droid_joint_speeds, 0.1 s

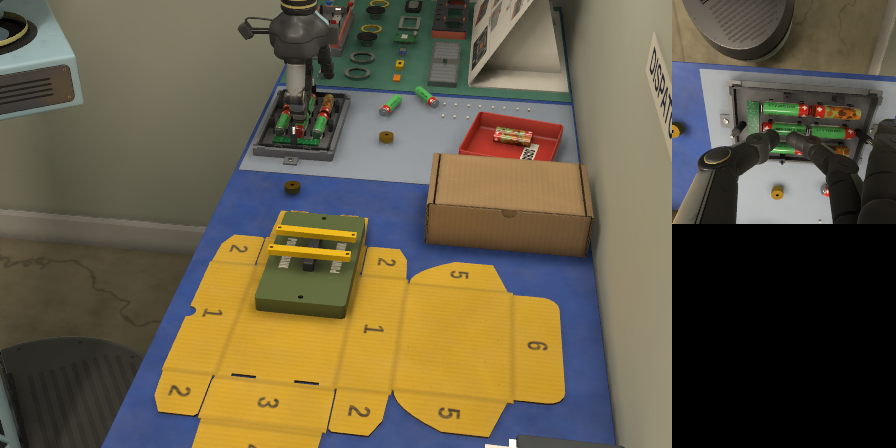R joints 30 39 33 129 -52 27 -12, 552 -17 877, 0 -1 -100, 54 84 -1, 7, tips 0 -18 174, 30 121 161, 0 13 176, -30 122 159. Torso joints 551. Base. Camera 18 -1348 1610, 34 75 -57, 91 -41 0

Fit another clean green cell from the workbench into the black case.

[0.01, -0.02, 0.01, 0.01, 0.02, 0.00, -0.02, 0.88, 0.000, 0.000, 0.000, 0.000, 0.000, 0.000, 0.000, 0.000, 0.000, 0.000, 0.000, 0.000, 0.001, 0.000, 0.000, 0.00]
